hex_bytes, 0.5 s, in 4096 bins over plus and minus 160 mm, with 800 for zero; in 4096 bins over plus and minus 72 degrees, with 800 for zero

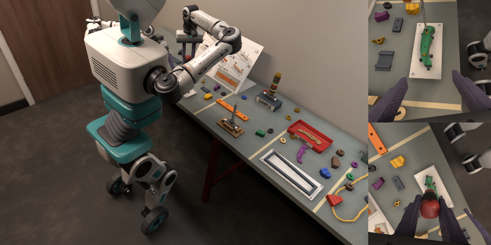R 52 688 1176, 0 100 0, -100 0 -7, 33. L -57 818 1271, 44 82 -36, -63 0 -78, 90. Base. Camera 889, 3 70 72, 100 -5 0

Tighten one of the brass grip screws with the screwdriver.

80D7E28028027FFE96FFF8008008008008008004BC800800800
